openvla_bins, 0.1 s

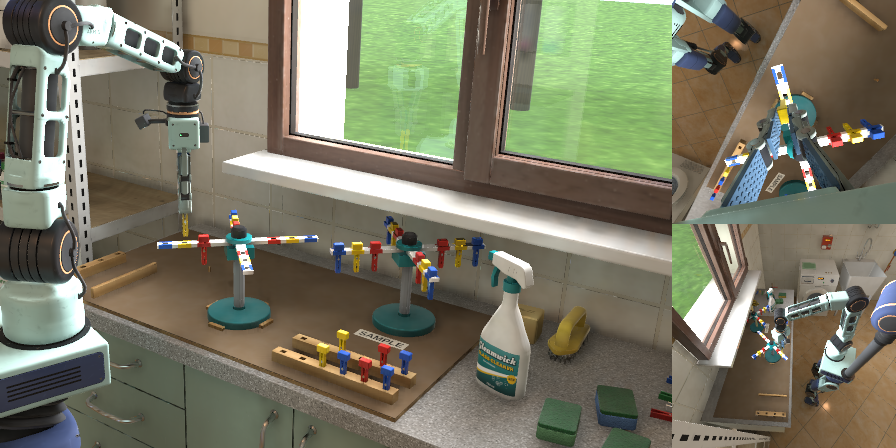R -314 -46 1651, -4 95 32, -21 -32 92, 13. Base. Camera 1695, 4 -94 -33

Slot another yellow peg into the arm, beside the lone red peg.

127 129 128 128 128 128 0 128 128 128
